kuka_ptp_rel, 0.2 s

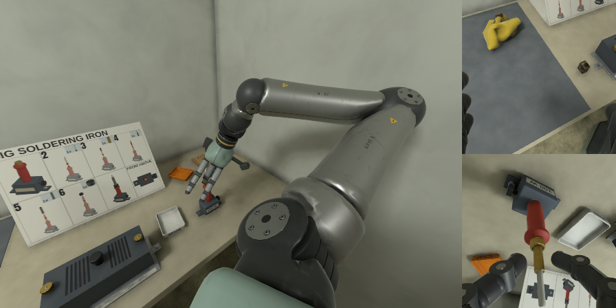R joints 56 127 -36 138 -66 26 27, 330 -458 155, 39 7 -92, -10 99 4, 23, tips 0 -21 145, 23 98 133, 0 20 146, -23 103 129. L joints 88 65 -47 103 -82 21 168, 568 256 268, 42 -62 -67, -84 -53 -4, 126, tips 0 76 145, 23 -74 147, 0 -74 147, -23 -74 147. Torso joints 540. Base. Head -67 31. Camera 88 -83 511, 34 -79 -52, -92 -40 0

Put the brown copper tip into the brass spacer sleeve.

R: PTP_REL {A1 -2.36, A2 0.52, A3 6.86, A4 -2.98, A5 -2.69, A6 4.88, A7 -0.19}
R: GRIP(21.6)
R: SET_thumb({thumb_x 0.0, thumb_y 1.2, thumb_z -0.1})
R: SET_index({index_x 0.0, index_y 2.3, index_z -2.0})
R: SET_middle({middle_x 0.0, middle_y -1.1, middle_z -0.1})
